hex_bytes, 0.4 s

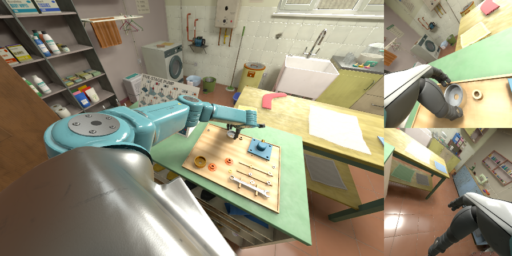R 535 316 -241, 0 100 0, 92 0 39, 96, tips 15 -12 123, 21 106 124, 4 106 125. L 241 558 526, 0 100 0, 16 0 -99, 67, tips 15 -6 124, 24 -88 125, 7 -87 125. Base. Head 53 45. Camera 1458, 0 70 71, 100 0 0

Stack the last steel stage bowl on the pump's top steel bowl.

8008008008008008000008008008008008008008008008008037FD8607FB8188014E8800800800800800800800800800800800800800800
